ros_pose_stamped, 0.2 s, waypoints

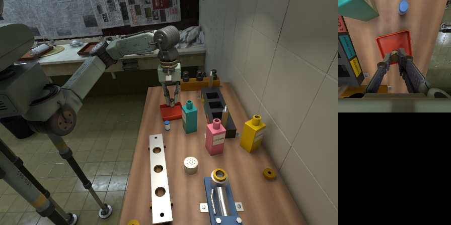R 664 66 75, 0 0 -100, -97 22 0, 18. Camera 570 -562 482, 10 79 -60, 98 -18 -8
pose: {position: {x: 0.6643, y: 0.0662, z: 0.0748}, orientation: {x: -0.623, y: 0.783, z: -0.001, w: 0.000}}
gripper: {position: 0.0181}

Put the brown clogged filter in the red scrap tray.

pose: {position: {x: 0.6643, y: 0.0662, z: 0.0668}, orientation: {x: -0.622, y: 0.783, z: -0.001, w: 0.000}}
gripper: {position: 0.0148}
